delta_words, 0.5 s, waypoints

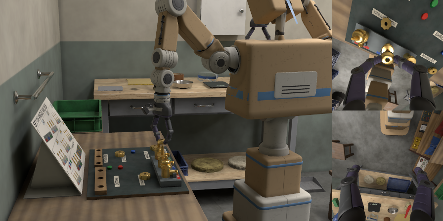R 467 157 2114, 0 100 0, -95 0 -30, 126, tips 0 -74 146, 0 74 147. L -12 462 1481, 0 100 0, -63 0 78, 25, tips 0 21 145, 0 -21 145. Base. Camera 609, 0 23 97, 100 -1 0

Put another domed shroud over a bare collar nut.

R right 0 tipaway 0 L right 2 down 5 away 1 tipaway 0 close 15t500475489i500538480 B500500500
